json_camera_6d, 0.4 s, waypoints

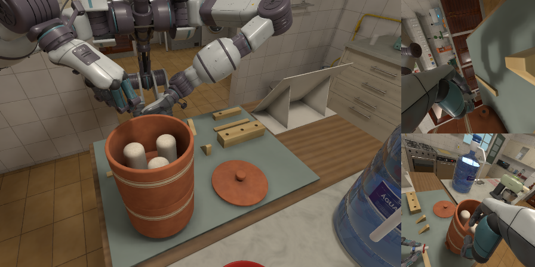R -200 -63 540, 3 65 76, 87 36 -34, 15, tips 24 34 133, 26 83 135, 9 55 93. L -177 13 821, 7 88 -47, 100 -8 1, 11, tips 22 -40 153, 31 -70 154, 6 -73 155. Base. Camera 656, 2 -77 -64
{"right": {"position": [-0.200, -0.063, 0.540], "rotation": [0.493, -0.672, 0.553, 0.869, 0.360, -0.338], "gripper": 0.015, "thumb": [0.024, 0.034, 0.133], "index": [0.026, 0.083, 0.135], "middle": [0.009, 0.055, 0.093]}, "left": {"position": [-0.177, 0.013, 0.821], "rotation": [0.031, 0.468, 0.883, 0.997, -0.077, 0.005], "gripper": 0.011, "thumb": [0.022, -0.040, 0.153], "index": [0.031, -0.070, 0.154], "middle": [0.006, -0.073, 0.155]}, "base": [0.000, 0.000, 0.000]}

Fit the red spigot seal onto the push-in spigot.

{"right": {"position": [-0.203, -0.033, 0.519], "rotation": [0.418, -0.574, 0.704, 0.908, 0.281, -0.310], "gripper": 0.015, "thumb": [0.024, 0.033, 0.133], "index": [0.025, 0.083, 0.135], "middle": [0.009, 0.055, 0.093]}, "left": {"position": [-0.203, 0.065, 0.819], "rotation": [-0.053, 0.486, 0.872, 0.935, -0.282, 0.213], "gripper": 0.000, "thumb": [0.025, -0.071, 0.141], "index": [0.029, -0.052, 0.146], "middle": [0.007, -0.059, 0.148]}, "base": [0.000, 0.000, 0.000]}
